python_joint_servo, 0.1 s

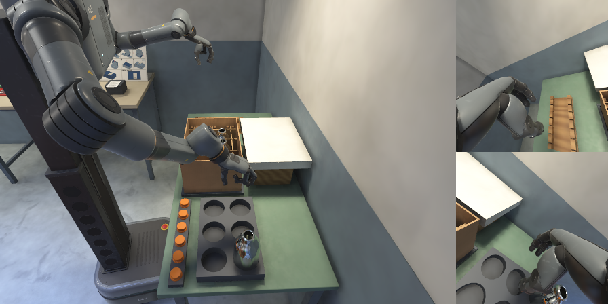R joints 30 70 -82 107 1 -45 102, 492 -274 244, 0 0 -100, 99 -16 0, 61, tips 17 8 124, 27 85 125, 6 86 124, -13 40 67. L joints -11 50 1 129 23 -80 50, 479 401 452, 1 0 -100, -90 -43 -1, 44, tips 17 -16 124, 26 -77 124, 6 -77 125, -13 -40 66. Torso joints 912. Base. Camera 332 -850 832, 17 77 -61, 98 -21 1
right.servo_j([0.527, 1.219, -1.428, 1.860, 0.012, -0.785, 1.784])
right.gripper.move(0.061)
right.move_thumb(0.017, 0.008, 0.124)
right.move_index(0.027, 0.085, 0.125)
right.move_middle(0.006, 0.086, 0.124)
right.move_ring(-0.013, 0.040, 0.067)
left.servo_j([-0.197, 0.879, 0.009, 2.246, 0.401, -1.403, 0.880])
left.gripper.move(0.044)
left.move_thumb(0.017, -0.016, 0.124)
left.move_index(0.026, -0.077, 0.124)
left.move_middle(0.006, -0.077, 0.125)
left.move_ring(-0.013, -0.040, 0.066)
torso.move(0.912)
base.move(0.000, 0.000, 0.000)

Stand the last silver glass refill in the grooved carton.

right.servo_j([0.492, 1.332, -1.415, 1.794, -0.014, -0.599, 1.801])
right.move_index(0.027, 0.086, 0.125)
right.move_middle(0.006, 0.085, 0.124)
left.servo_j([-0.197, 0.879, 0.007, 2.244, 0.399, -1.401, 0.880])
left.gripper.move(0.045)
left.move_index(0.027, -0.077, 0.124)
left.move_middle(0.006, -0.078, 0.124)
torso.move(0.913)
